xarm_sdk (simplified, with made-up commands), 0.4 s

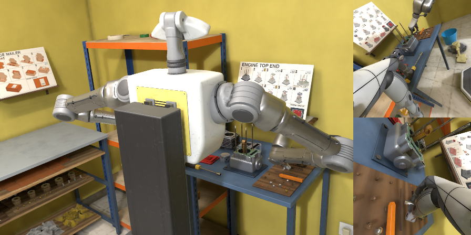R 625 -160 44, 36 -28 -89, 63 77 1, 0, tips 18 39 122, 19 62 124, 7 48 70, -11 46 62. L 337 356 118, 0 0 -100, -75 67 0, 104, tips 9 10 133, 25 -112 135, 6 -113 135, -11 -113 131. Base. Camera -814 -707 817, 73 61 -31, 62 -78 -8
right.set_servo_cartesian([624.5, -160.5, 44.4, 179.3, 26.9, 140.3])
right.set_gripper_position(0)
right.move_thumb(17.8, 39.5, 122.2)
right.move_index(18.9, 62.3, 123.7)
right.move_middle(7.3, 48.1, 69.8)
right.move_ring(-10.6, 46.1, 62.0)
left.set_servo_cartesian([337.5, 355.6, 118.5, -179.9, -0.1, -131.8])
left.set_gripper_position(850)
left.move_thumb(8.8, 10.0, 133.1)
left.move_index(24.9, -112.4, 134.9)
left.move_middle(6.5, -112.7, 135.3)
left.move_ring(-11.4, -113.2, 131.3)
base.move(0.0, 0.0, 0.0)

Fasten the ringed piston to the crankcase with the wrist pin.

right.set_servo_cartesian([633.8, -169.1, 45.5, 178.7, 35.4, 149.3])
right.move_thumb(17.7, 43.6, 120.4)
right.move_index(19.7, 57.1, 121.7)
right.move_middle(7.3, 48.2, 69.8)
right.move_ring(-10.6, 46.2, 62.0)
left.set_servo_cartesian([337.5, 355.5, 118.5, -180.0, -0.1, -131.8])
left.move_thumb(8.8, 9.9, 133.1)
left.move_index(24.9, -112.5, 134.8)
left.move_middle(6.5, -112.5, 135.3)
base.move(0.1, 0.0, 0.0)
